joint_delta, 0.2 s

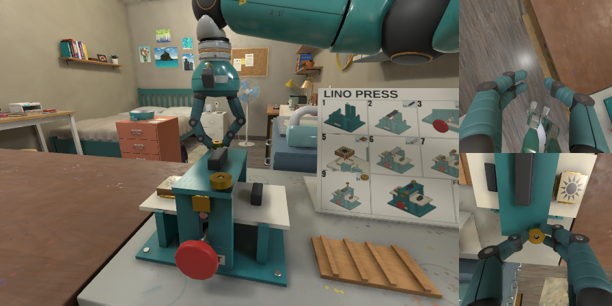R joints 79 52 -51 83 -99 102 168, 537 -225 164, -1 0 -100, 54 84 -1, 17, tips 0 -18 145, 12 14 146, -12 18 146. L joints 68 76 -41 132 -108 101 1, 425 280 219, 38 17 -91, 41 -91 0, 27, tips 0 22 146, 12 -21 147, -12 -21 147. Torso joints 473. Base. Head -31 19. Camera 188 -48 268, 82 -48 -32, -51 -86 0

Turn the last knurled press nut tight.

R504497499494500501488486t500508497i500494498m500493498 L499500500499500499499499t500499500i500500500m500500500 B500500500 E501500
